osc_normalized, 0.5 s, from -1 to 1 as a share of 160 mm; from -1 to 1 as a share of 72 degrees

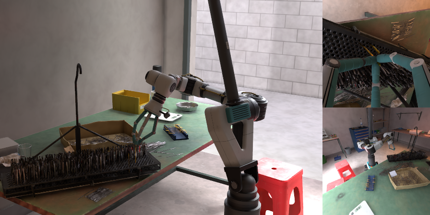R 364 323 177, 13 49 -86, 33 80 50, 0, tips 0 -4 199, 7 2 200, -8 3 200. Base. Camera -1056 1460 843, 71 -65 -27, -67 -74 1

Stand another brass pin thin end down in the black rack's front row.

[-0.004, 0.004, -0.010, -0.003, -0.002, 0.004, 1.00, 0.000, 0.000, 0.000, 0.000, 0.000, 0.000, 0.000, 0.000, 0.000, 0.000, 0.000, 0.000]
